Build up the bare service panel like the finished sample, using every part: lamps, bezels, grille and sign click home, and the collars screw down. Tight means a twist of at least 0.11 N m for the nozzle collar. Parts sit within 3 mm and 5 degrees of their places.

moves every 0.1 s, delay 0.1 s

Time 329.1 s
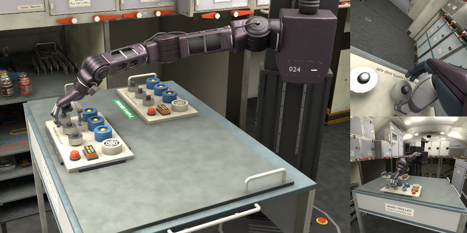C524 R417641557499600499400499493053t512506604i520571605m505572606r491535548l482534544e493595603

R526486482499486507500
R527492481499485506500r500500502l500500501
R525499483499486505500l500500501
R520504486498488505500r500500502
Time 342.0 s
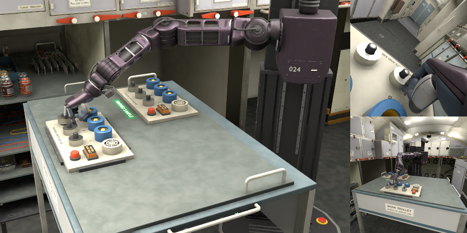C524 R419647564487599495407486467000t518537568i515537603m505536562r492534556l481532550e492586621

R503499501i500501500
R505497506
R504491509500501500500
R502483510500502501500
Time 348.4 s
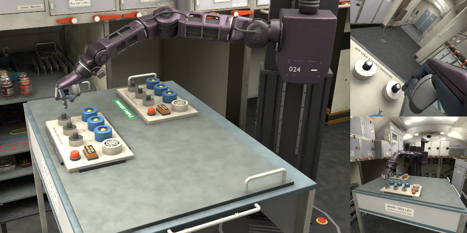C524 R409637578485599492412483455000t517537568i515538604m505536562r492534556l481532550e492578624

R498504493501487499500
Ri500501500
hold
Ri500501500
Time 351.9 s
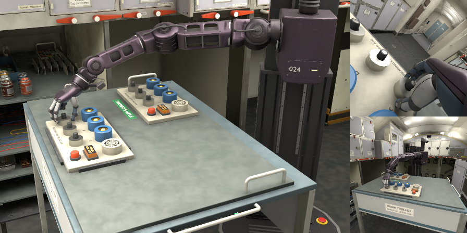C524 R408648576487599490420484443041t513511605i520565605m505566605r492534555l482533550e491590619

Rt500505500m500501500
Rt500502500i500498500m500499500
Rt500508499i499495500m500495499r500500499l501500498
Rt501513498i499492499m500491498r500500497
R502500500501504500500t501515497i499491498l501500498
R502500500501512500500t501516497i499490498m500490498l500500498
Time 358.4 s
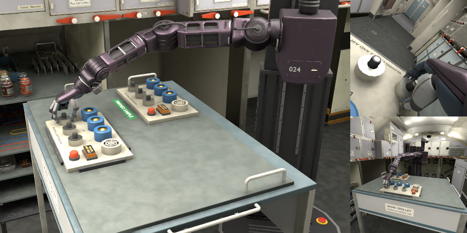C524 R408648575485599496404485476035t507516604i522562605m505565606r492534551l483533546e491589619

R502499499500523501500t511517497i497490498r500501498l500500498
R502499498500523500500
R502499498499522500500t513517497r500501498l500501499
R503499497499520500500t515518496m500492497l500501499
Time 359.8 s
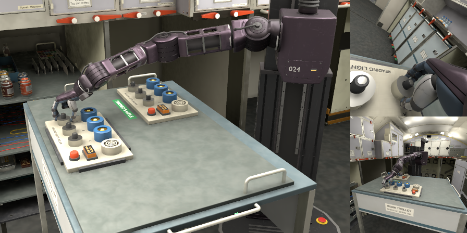C524 R408648577484599505404484524035t505516604i520565606m504562605r492535548l481534543e492596609

R502483498499498500500t505488500i500511499m501513499r500500503l501498502
R503478497499494500500t505492501i500506500m502512500l501499504
R505483494500487500500m501504500r500498503
R506491491500482500500i500499500r500498503
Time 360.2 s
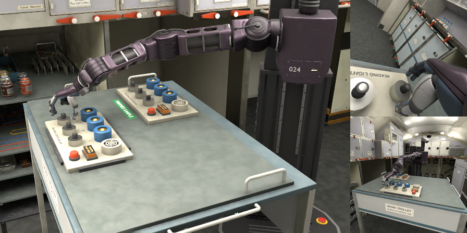C524 R408643575484599503404484521059t510504604i520576605m505575605r492534550l482533545e492593611

R507495488500480500500t501501500m500498500l500500501
R508497487500480500500r500500502l500500501
R508497486500480500500l500500501
R507498486500480500500l500500501
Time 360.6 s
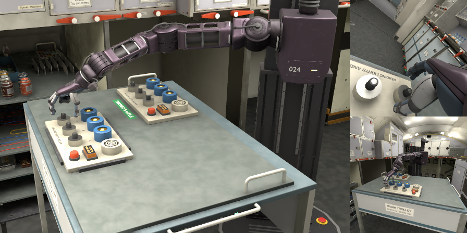C524 R410640571484599499401484495058t512504605i520575605m505575605r492533553l482533548e491589617

R507498486500480500500r500501501l500500501
R508500486500480499500l500500501
R508500486500480499500l501500501
R507501487500480500500r500500501
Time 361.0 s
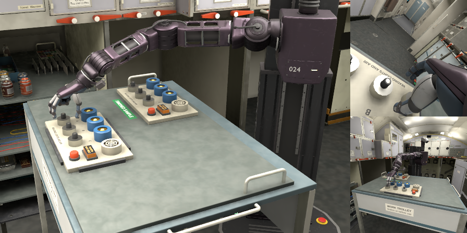C524 R413640565485599495406484469058t512505604i520575605m505575605r492533555l482533549e491587619

R507501487500480500500l500500501
R507503488500480500500
R506505488500480500500
R505505491500484500500
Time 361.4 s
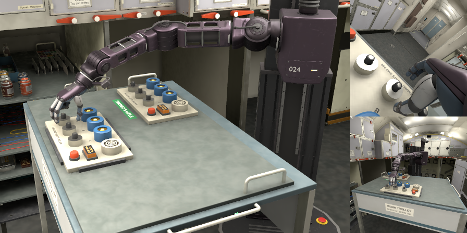C524 R415641560487599492418485444058t512505604i520575605m505575605r492533556l482533550e491588618

R503502495499491500500
hold
hold
hold
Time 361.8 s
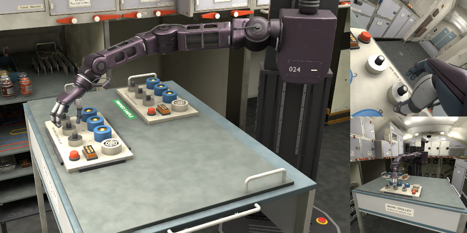C524 R416642557489599489427484433058t512505604i520575605m505575605r492533556l482533550e491590616

R503511500t500505500i500494500m500495500
R503521500
R503518500t500505500i500495500m500495500
Rt500504500i500495500m500495500
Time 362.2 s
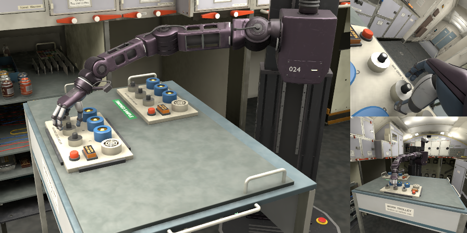C524 R416646558489599489427484433050t512508604i520570605m505571605r492533556l482533550e491592615

R502500501501500501500t500504500i500495500m500495500
Rt500504500i500495500m500495500
Rt500504500i500498500m500500501
Rt500504500i499500500m500501500
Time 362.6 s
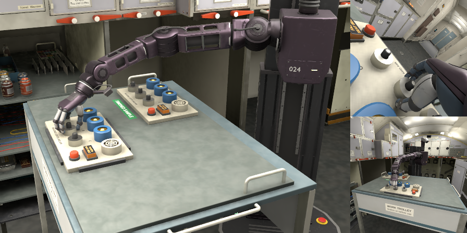C524 R417648558488599490427484433042t513512604i520566605m505567605r492533556l482533550e492592615

R502500500t500504500
R502500500500502500500t500504500
R502500500500508500500t500502500i500498500m500498500
R502500499500515500500t501507499i500494499m500494499r500501498l501500499
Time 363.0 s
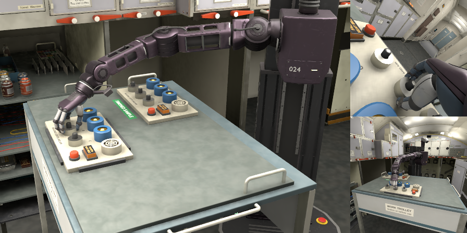C524 R417648558488599490427484434040t512515605i520566605m505568605r492533556l482533550e491592615

R502500499500520500500t502513498i499491499m500492499r500500497l501500498
R502500499499521500500t503514497i499491499m500492498
R501500499499521500500t504514497i499490499m500491498r500500498l501500498
R501499499500521501500r500500498l500500498
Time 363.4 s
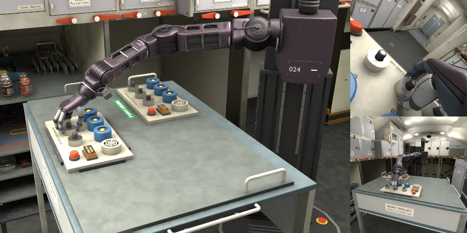C524 R417648558486599493413485453037t510516604i520565605m506566605r492534553l483533548e491591616

R501499499500522501500r500500498l500500498
R501499500500522501500t506514497m499492498r500500498l500500498
R501499499499522500500
R501499500500522500500t508515497r500500498l500501498
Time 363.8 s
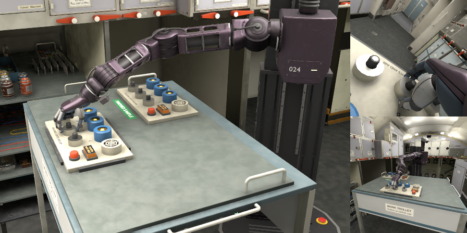C524 R417648557484599497404484479036t509516604i521564605m506565605r492534551l482533546e492594613

R502499499500521500500
R502499499500520500500
R502499500500514501500t510515497i497492498r499501498l500501499
hold
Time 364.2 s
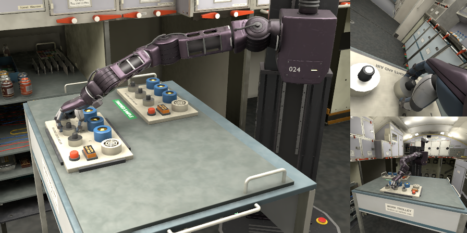C524 R417648558485599501401485507036t508516604i522564605m505565605r492533549l482534544e493598606

Rt513515497i497491498l500501499
hold
hold
R501498499t507507499i498495499m500496499r500501500
Rt499500500i500499500m500499500r500500501
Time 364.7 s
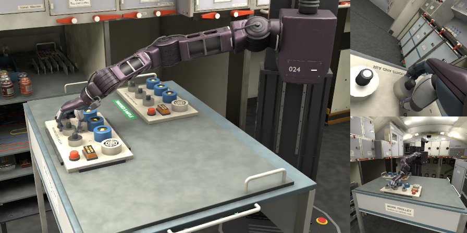C524 R417648558484599503402484512036t508517604i521564605m506565605r491534547l482535543e493598604

Rt500498500i500502500m500502500r500499500
R502496499t501497500i500505500m500505500r500499500
R502487500500499500500t503489500i500510500m500510500r500500502l500500501
R502479500500497500500t504489501i499509500r500500503l500500503
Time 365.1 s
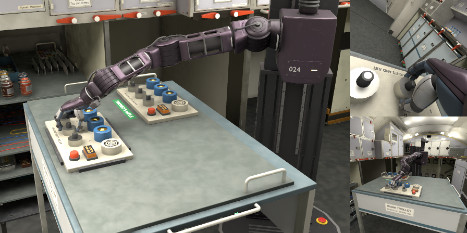C524 R417647557484599502402484512043t507513604i521568605m506569605r492534548l482535543e493598604

R503480497500491499500t504493501i499505500m500504500r500499503l500499503
R505487492500485499500i499501500r500500505l501497503
R506493489500481499500t502500500l501498503
R507496488500480499500l500499503
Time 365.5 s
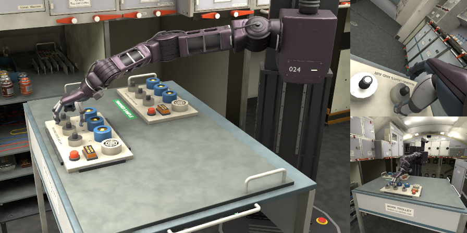C524 R418641555485599500401485498058t511504605i520575605m506575605r492533553l482533547e492595607

R507497487500479498500t501500500r500500502
R508498487500480498500
R507498486500480499500
R507498486500480499500l501500501
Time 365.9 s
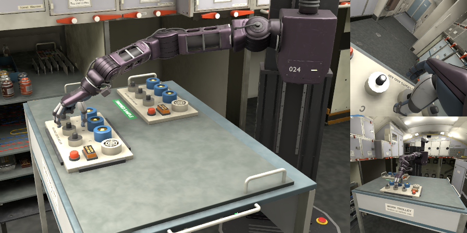C524 R420640550488599497405487470058t512504605i520575605m506575605r492534555l482533549e492593610

R507499487500480499500
R508501487501480498500
R508502487501480498500
R507502487501480499500
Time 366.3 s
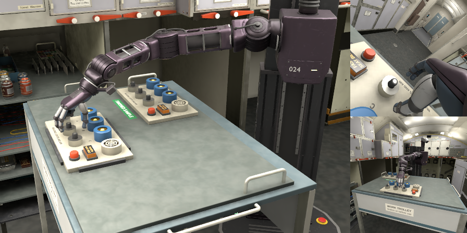C524 R423640544491599495417489445058t512504605i520575605m506575605r492534555l482533550e492594610

R506504488501480499500
R506505490501481499500
R505504494500487500500
hold
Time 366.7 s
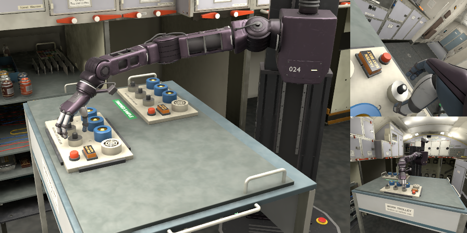C524 R425642540494600494434491426058t512504605i520575605m506575605r492534555l482533550e492596605

hold
hold
hold
R501511500t500505500i500495500m500495500
R501520500501500499500
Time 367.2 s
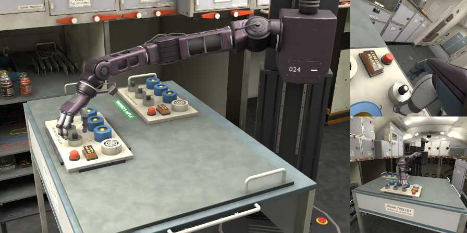C524 R425642539494600493435491424058t512504605i520575605m506575605r492534555l482533550e493597604

R501517500i500495500m500495500
Rt500504500i500495500m500495500
R502500501t500504500i500495500m500495500
Rt500504500i500495500m500495500
